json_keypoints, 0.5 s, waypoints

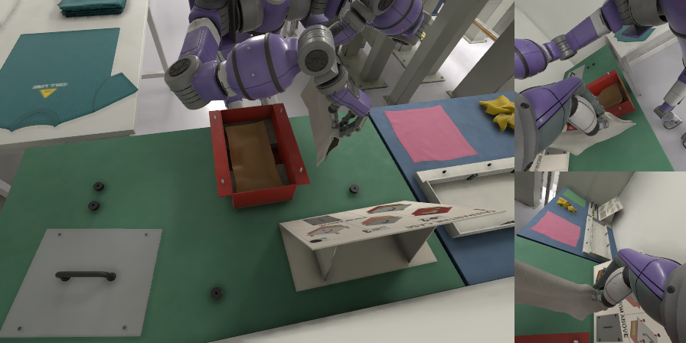R 554 -33 269, 1 2 -100, 59 81 2, 1, tips 16 31 124, 21 46 124, 5 47 124, -13 47 122. L 338 27 269, -1 -1 -100, 9 100 -1, 0, tips 16 -32 124, 21 -48 125, 4 -47 125, -13 -47 122. Base. Camera 849 -423 731, -48 25 -84, 43 90 2
{"right": {"points": [552.7, -34.8, 388.7, 548.3, -41.3, 268.5, 560.3, -24.6, 268.9], "thumb": [15.8, 30.6, 124.1], "index": [20.8, 45.7, 124.1], "middle": [4.9, 46.7, 124.3], "ring": [-13.0, 47.4, 121.8]}, "left": {"points": [339.2, 28.2, 389.4, 339.3, 36.8, 269.3, 337.5, 16.8, 269.6], "thumb": [16.0, -32.2, 123.5], "index": [21.0, -47.7, 124.8], "middle": [4.4, -47.0, 125.5], "ring": [-12.9, -46.6, 121.9]}, "base": [0.0, 0.0, 0.000]}

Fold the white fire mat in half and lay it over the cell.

{"right": {"points": [531.6, -124.0, 400.9, 526.6, -130.8, 280.7, 538.2, -114.5, 281.0], "thumb": [20.5, 74.3, 101.6], "index": [17.5, 22.0, 110.8], "middle": [5.0, 35.2, 117.8], "ring": [-13.0, 47.3, 121.7]}, "left": {"points": [316.8, -62.2, 401.6, 317.1, -54.5, 281.4, 315.3, -74.4, 281.8], "thumb": [20.8, -73.2, 102.2], "index": [18.0, -22.5, 110.0], "middle": [5.3, -33.6, 117.4], "ring": [-12.9, -46.5, 121.8]}}
